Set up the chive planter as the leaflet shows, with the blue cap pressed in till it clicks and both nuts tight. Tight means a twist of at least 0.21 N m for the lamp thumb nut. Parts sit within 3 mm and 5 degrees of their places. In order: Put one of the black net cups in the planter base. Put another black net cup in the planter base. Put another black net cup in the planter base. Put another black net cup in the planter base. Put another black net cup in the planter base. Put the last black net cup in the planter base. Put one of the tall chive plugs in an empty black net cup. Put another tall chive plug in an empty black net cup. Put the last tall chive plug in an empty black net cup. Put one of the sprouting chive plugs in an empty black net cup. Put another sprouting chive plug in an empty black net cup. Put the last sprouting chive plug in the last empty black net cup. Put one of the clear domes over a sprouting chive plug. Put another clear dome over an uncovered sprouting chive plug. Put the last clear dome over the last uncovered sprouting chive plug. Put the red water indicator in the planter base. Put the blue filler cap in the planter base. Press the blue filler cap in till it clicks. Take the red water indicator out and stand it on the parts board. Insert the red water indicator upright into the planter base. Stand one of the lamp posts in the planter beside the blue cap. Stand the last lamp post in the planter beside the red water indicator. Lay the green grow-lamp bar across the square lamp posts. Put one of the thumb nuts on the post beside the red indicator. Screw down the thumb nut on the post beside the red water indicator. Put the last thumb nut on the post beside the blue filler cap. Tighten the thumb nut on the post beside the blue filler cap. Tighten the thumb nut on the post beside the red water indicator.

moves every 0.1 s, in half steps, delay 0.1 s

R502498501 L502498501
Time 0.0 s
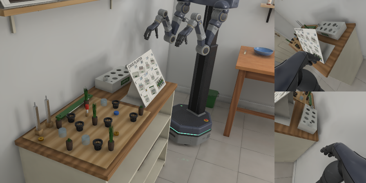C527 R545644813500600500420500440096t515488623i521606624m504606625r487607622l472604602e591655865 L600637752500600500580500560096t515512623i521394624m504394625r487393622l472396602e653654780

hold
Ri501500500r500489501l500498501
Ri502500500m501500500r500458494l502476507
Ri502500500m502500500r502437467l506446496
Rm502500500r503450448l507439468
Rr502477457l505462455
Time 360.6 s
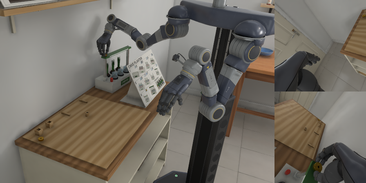C527 R455639671500600500437500422020t514530624i524564625m506565625r490540563l479539557e524614651 L543626476500600500581500558096t515512623i521394624m504394625r487393622l472396602e597643503

R504500498500604500500t503517495r500500497l501501498e549582459
R504498498500606500500t503519494i498490497m499490496l501501498
R502498497500604500500t504521494i497489497r500500497l500500498
R501498498500604500500t504521493l500500498
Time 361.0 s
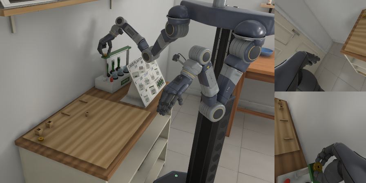C527 R455639671500600500400500491019t514530624i524564625m505563624r490540560l479540554e533630640 L543626476500600500581500558096t515512623i521394624m504394625r487393622l472396602e597643503

R501498498500606500500t504519494m501492497r500501497l500500498
R501498498500606500500t503517495i498490497m501493498l500501498
R501498498501604498500t502514496i499491497m501494498r500501498
R501500498500604497500t502513496m500494498r499501498e468494480
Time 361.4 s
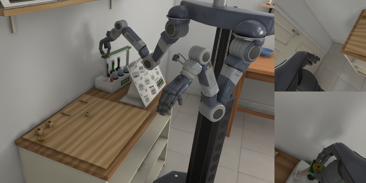C527 R455639671500600500425500566019t515530624i524564625m506564625r490541558l479541552e532635631 L543626476500600500581500558096t515512623i521394624m504394625r487393622l472396602e597643503

R501500498500606500500t502511497i499493498m500495498l500501499
R502498501501606498500t503510497r499501499
R503498500500606497500t503510498m500496499r500502499
R501498498500598497500e433454494
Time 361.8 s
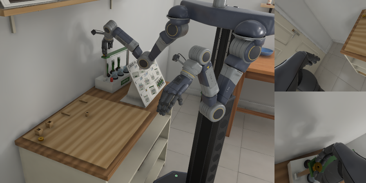C527 R455639671499600500495500600020t515529624i525564625m506564625r490542556l478542551e521630627 L543626476500600500581500558096t515512623i521394624m504394625r487393622l472396602e597643503

R501498498501560498500t502511497
R504498498501522498500
Rt502508498i498495499m500497499
Rt502506499i498496499m500498499
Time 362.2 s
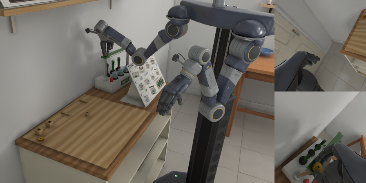C527 R455639671500600500523500597020t515529624i524564625m506564625r490543556l478542551e515626627 L543626476500600500581500558096t515512623i521394624m504394625r487393622l472396602e597643503

R503498500t502505499i499496499
R503496500498498499500t501502500i500498500m500499500
R503494500498490499500t500500499i501500500m500501500
R502494501500456500500t500498500i500502500m500502500
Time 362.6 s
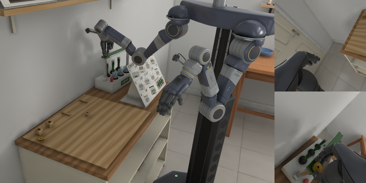C527 R455638671501600500520500598022t515528624i525565626m506564625r490543556l478542551e516626627 L543627476500600500581500558096t515512623i521394624m504394625r487393622l472396602e597643503

R503496500499420502500t500497500i500503500m500503500
R506496499499404502500t500497500i500504500m500504500
R506496499502400501500e558528515
R503498500502400501500r500499501l500500501
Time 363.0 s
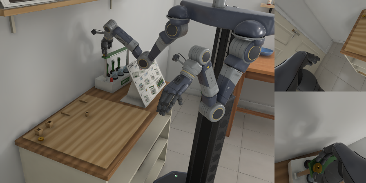C527 R455638671501600500453500589029t515525624i525569626m506569625r490543556l478542551e527633630 L543626476500600500581500558096t515512623i521394624m504394625r487393622l472396602e597643503

R503500500499402502500r500498504l500499504
R503500500499402502500i499501500r500499503l500499503
R503498500499400502500m500501500r500498506l501498505
R503498500499400502500r500499504l500499503e507476545
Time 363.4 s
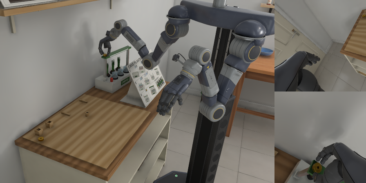C527 R455638671501600501405500532030t515524624i524570626m506569625r490541560l478540555e533633635 L543627476500600500581500558096t515512623i521394624m504394625r487393622l472396602e597643503

R503496500499402502500r500500504l500500503
R504498501497402500500r500500502l500500502
R504498501497400500500r500500502
R503498500499400502500r500500502l501500501
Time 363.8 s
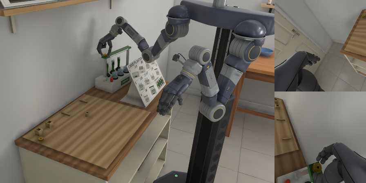C527 R455638671500600500409500458031t515524624i524570626m506570625r490541564l478540558e531624646 L543626476500600500581500558096t515512623i521394624m504394625r487393622l472396602e597643503

R503498500499402502500r500500502l501500501
R503496500500404500500
R503496500502408501500
R506496499499442502500l500499501
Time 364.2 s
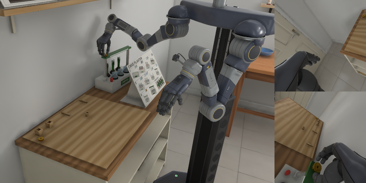C527 R455638671500600500461500408031t515524624i524570626m506570625r490541566l479540559e520605653 L543626476500600500581500558096t515512623i521394624m504394625r487393622l472396602e597643503

R506496499499480502500
hold
R504498501
hold
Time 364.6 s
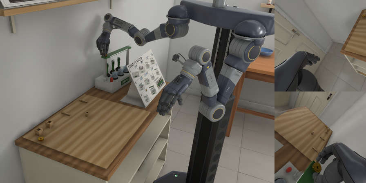C527 R455638671499600499469499405031t515524624i524570626m506570625r490541566l479539560e518602653 L543626476500600500581500558096t515512623i521394624m504394625r487393622l472396602e597643503

hold
R501500498t500504500i500494499m500495500
R502502497500502500500
R504502498500504500500i500495500m500495500
R504502501500508500500t500501500i500500501m501500500
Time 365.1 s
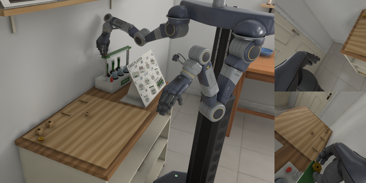C527 R455638671500600499468499405024t515527624i524565625m506566625r490541566l479539560e519603653 L543627476500600500581500558096t515512623i521394624m504394625r487393622l472396602e597643503

R504502501500524500500t501512497i499495499m500495498r500500499l500501499
R504500498500548500500t502524492i498488496m500489495r500500497l501500497
R504498498500574500500t503528489i498485494m499487494l501500497
R503498500500594500500t504524491i498487495m499489495r500500497l501500497e553584471
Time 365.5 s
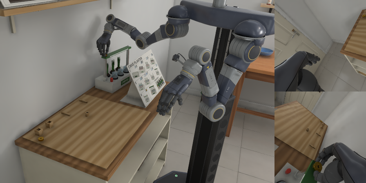C527 R455639671500600500444500417019t514530623i524564625m506563624r490541564l479539558e525614651 L543626476500600500581500558096t515512623i521394624m504394625r487393622l472396602e597643503

R504498498500604500500t505523492i498487496m499489496r500500497l501500497
R502498497500606500500t505521493m500490497
R501498498500604500500t504519494i498488497m500491497r500500497l500500498
R501498498500604500500t504517495i498490497m500493497l500500498
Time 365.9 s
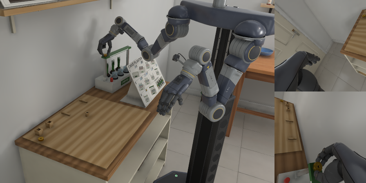C527 R455639671500600500402500482018t514530624i524564625m506563624r490540561l480539555e533630641 L543626476500600500581500558096t515512623i521394624m504394625r487393622l472396602e597643503

R501498498500606500500t503514496i499492498m500494498r500501497l500501498
R501498498500604500500t503511497i499493498m500496499l500501498
R501498498500604500500t503510498i499494498m500497499r500501498
R501498498501606498500t503509498r499501498l500501499e468494480
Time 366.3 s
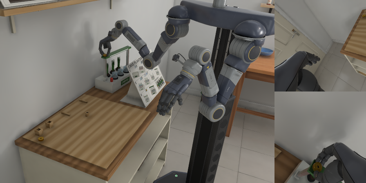C527 R455639671500600499418500558019t515529624i524564625m506563625r490541558l479540552e532635631 L543626476500600500581500558096t515512623i521394624m504394625r487393622l472396602e597643503

R501498498501606498500t503508498m500497499
R503498500501606498500i499495499m500498499r499501499l500501499
R501498498500606497500t502509498r500501499l500501499
R501498498500598497500t502511497i499494498m500497499
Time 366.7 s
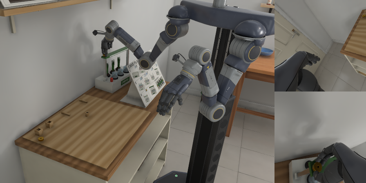C527 R455639671499600500486500599020t515529624i524565625m506563625r490542556l478541551e521630628 L543626476500600500581500558096t515512623i521394624m504394625r487393622l472396602e597643503

R502498497501560498500i499493498m500496499
R504496498501520498500t503512497i499492498m500495499
Rt503513497
Rm499495498
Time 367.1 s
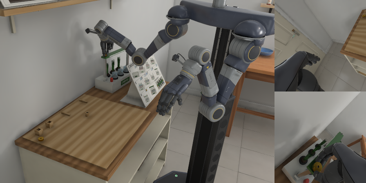C527 R455639671500600500522500597020t515529624i524564625m507563625r490543556l478542551e515626627 L543627476500600500581500558096t515512623i521394624m504394625r487393622l472396602e597643503

R503498500t503512497
Rt502510498i499493498m500496499
R501496498t501505499i499497499m500498500
R503494500t500501500i500500501m501500500e500496507
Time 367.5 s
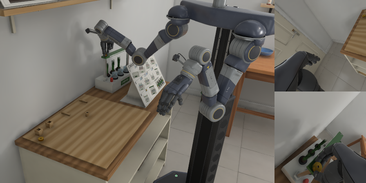C527 R455639671500600500522500598020t515529624i524565626m506563625r490543556l478542551e515626627 L543626476500600500581500558096t515512623i521394624m504394625r487393622l472396602e597643503

R503492500500476500500t500499500i500502500m500502500e516508512
R503494500499436502500t500498500i500503500m500503500
R504496501499410502500t500496499i500503499m500504499
R506498499500402500500t500496500i500503500m500504500
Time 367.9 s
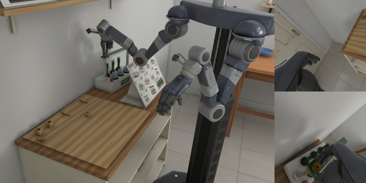C527 R454638671500600500490500599025t515527624i524568626m506565625r490543556l478542551e523631629 L543627476500600500581500558096t515512623i521394624m504394625r487393622l472396602e597643503

R504498498500400500500t500498500
R503500500500400500500t500499500i500501500m500502500r500498503l500499501e545514520
R503500500499402502500r500498506l501498505
R503498500499402502500m500501500r500498506l500498504
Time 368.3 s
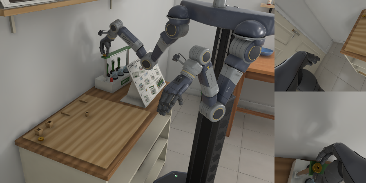C527 R455638671501600500424501565030t515524624i524570626m506569625r490541557l478541551e533634633 L543626476500600500581500558096t515512623i521394624m504394625r487393622l472396602e597643503

R504498501499400502500r500500503l501499506
R504498501499400502500r500500502
R503498500499402502500r500500502l501500504
R503498500499400502500r500500502l500500502
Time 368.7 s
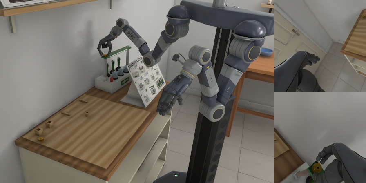C527 R455638671500600501400500495031t515524624i524570626m506570625r490540563l479539558e533629641 L543626476500600500581500558096t515512623i521394624m504394625r487393622l472396602e597643503

R503498500497400500500r500500502
R503498500498402499500r500500502
R503498500500402500500r500500502
R503496500500404503500
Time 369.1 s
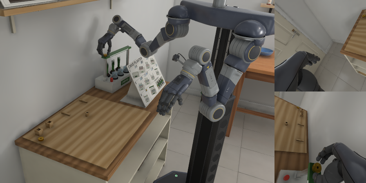C527 R455638671501600500431500427031t515524624i524570626m506570625r490540565l479539559e524613651 L543626476500600500581500558096t515512623i521394624m504394625r487393622l472396602e597643503

R506496499499424502500
R506496499500462500500
hold
hold
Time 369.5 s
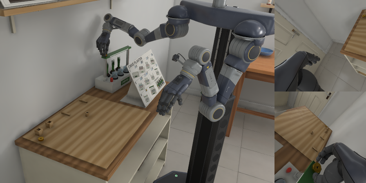C527 R455638671500600500469500405031t515524624i524570626m506570625r490540566l479539559e518602653 L543627476500600500581500558096t515512623i521394624m504394625r487393622l472396602e597643503

hold
hold
R503502500t500502501i500496500m500497500
R503504500500502500500t500504501i500494500m500495500
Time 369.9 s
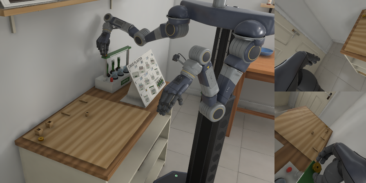C527 R455638671500600500469500405031t515524624i524570626m506570625r490540566l479539559e518602653 L543626476500600500581500558096t515512623i521394624m504394625r487393622l472396602e597643503

Rt500504500m500495500
R503500500499506502500t500504499i500497499m500498499
R504500498499526502500t501512497i499494498m500496498r500500498l500500499e523528502
R506500499500550500500t502518495i499491497m499493497r500500497l501500497
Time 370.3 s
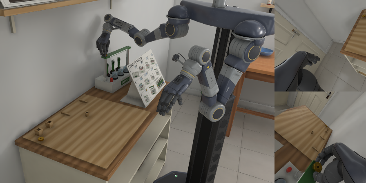C527 R455639671500600499464499407023t515527624i524565625m506565625r490540566l479539559e521605653 L543626476500600500581500558096t515512623i521394624m504394625r487393622l472396602e597643503

R506498499501574498500t503521493i498489497m499491497
R503498500500594500500r500500497
R501498498500604500500i498489497r500500497l500500498
R502498497500606500500t503518495l500500498
